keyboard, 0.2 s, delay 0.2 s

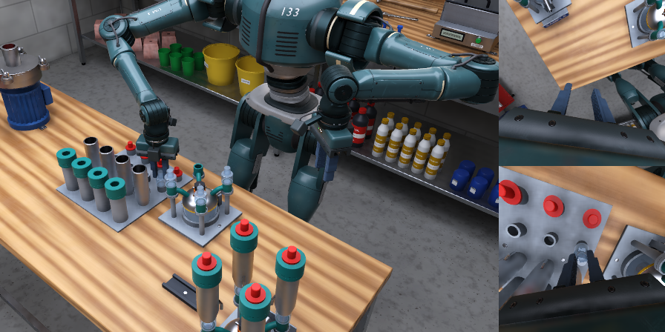R -227 886 1099, 1 100 0, 99 0 -14, 20. L 190 643 831, 0 100 0, -27 0 96, 38. Base. Camera 949, 2 61 79, 100 -4 0

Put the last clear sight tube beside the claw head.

R> r6 x20
